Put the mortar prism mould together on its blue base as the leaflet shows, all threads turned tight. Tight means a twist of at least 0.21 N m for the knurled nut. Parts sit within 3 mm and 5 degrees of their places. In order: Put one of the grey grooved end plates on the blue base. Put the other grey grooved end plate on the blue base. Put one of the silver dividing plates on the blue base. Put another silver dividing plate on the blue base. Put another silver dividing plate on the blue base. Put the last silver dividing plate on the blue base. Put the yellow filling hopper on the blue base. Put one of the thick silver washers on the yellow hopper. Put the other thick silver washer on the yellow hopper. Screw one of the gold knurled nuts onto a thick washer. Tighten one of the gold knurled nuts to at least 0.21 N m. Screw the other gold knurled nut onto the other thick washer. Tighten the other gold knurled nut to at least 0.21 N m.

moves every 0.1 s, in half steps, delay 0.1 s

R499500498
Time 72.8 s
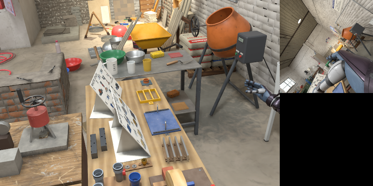C529 R625660542406482530531494595080t513490603i518589604m503590605r489590602l476588586e697724513

R499496498
R499486498e502488499
R499474496e502474499
R499462496e501462497
R499452496e499454503
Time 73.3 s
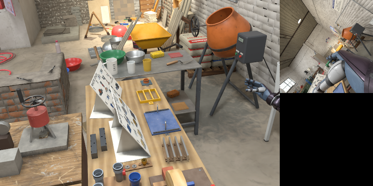C529 R625658542406482530531495595080t513490603i518589604m503590605r489590602l476588586e697722513

R499444498e498448505
R499444498e498448505
R499450498e500454500
R497456499e501456497
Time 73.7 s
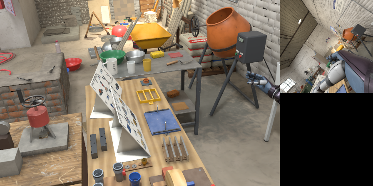C529 R625646542406482530531495595080t513490603i518589604m503590605r489590602l476588586e696709514

R497456499e503456497
R499452496e502454499
R499450496e500454500
R499452496e502454499
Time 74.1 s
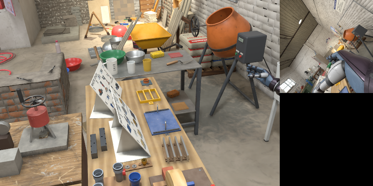C529 R625638542406483530531495595080t513490603i518589604m503590605r489590602l476588586e697702514

R499454498e502454499
R499454498e502456499
R499456498e501458497
R499456496e501458497
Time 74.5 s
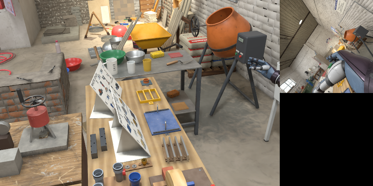C529 R625627542406482530531495595080t513490603i518589604m503590605r489590602l476588586e696691514

R499454496e502456499
R499458496e503460497
R499468498e507468489
R499480498e506480492
